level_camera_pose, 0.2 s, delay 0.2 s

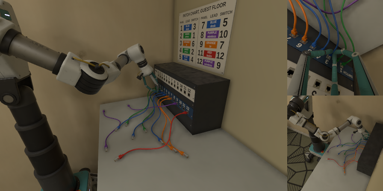R 67 342 854, 39 91 18, -42 0 91, 2, tips 0 -15 198, 3 -2 199, -3 -1 199. Base. Camera 1262, -3 40 92, 100 6 0
R517585463539591518458500591002t500500500i500500500m500500500 B500500500

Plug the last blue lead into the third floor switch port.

R518585464539591518458500591072t500536483i451475465m548475465
